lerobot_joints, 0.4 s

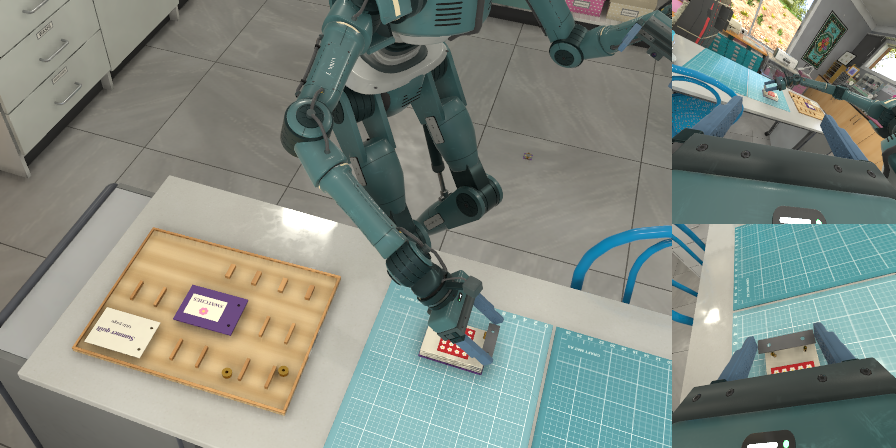R joints 66 60 -85 63 -51 32 -57, 626 -415 61, 65 39 -65, 51 -86 0, 79. L joints 24 20 11 106 -80 88 -27, 464 168 287, 23 -97 -7, -92 -24 32, 110. Torso joints 340. Base. Camera 1007 -1080 1136, -52 43 -74, 63 77 0
{"right_j1.pos": 65.9, "right_j2.pos": 60.3, "right_j3.pos": -84.6, "right_j4.pos": 62.8, "right_j5.pos": -51.2, "right_j6.pos": 32.2, "right_j7.pos": -56.6, "right_grip.pos": 72, "left_j1.pos": 24.4, "left_j2.pos": 20.1, "left_j3.pos": 11.1, "left_j4.pos": 106.4, "left_j5.pos": -79.6, "left_j6.pos": 87.5, "left_j7.pos": -27.2, "left_grip.pos": 100, "t1.pos": 339.9, "forward.pos": 0.0, "left.pos": 0.0, "turn_left.pos": 0.0}

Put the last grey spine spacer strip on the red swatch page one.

{"right_j1.pos": 65.7, "right_j2.pos": 61.7, "right_j3.pos": -85.1, "right_j4.pos": 64.2, "right_j5.pos": -52.0, "right_j6.pos": 32.1, "right_j7.pos": -56.1, "right_grip.pos": 66, "left_j1.pos": 24.4, "left_j2.pos": 20.1, "left_j3.pos": 11.1, "left_j4.pos": 106.4, "left_j5.pos": -79.6, "left_j6.pos": 87.5, "left_j7.pos": -27.2, "left_grip.pos": 100, "t1.pos": 339.9, "forward.pos": 0.1, "left.pos": 0.2, "turn_left.pos": 0.0}
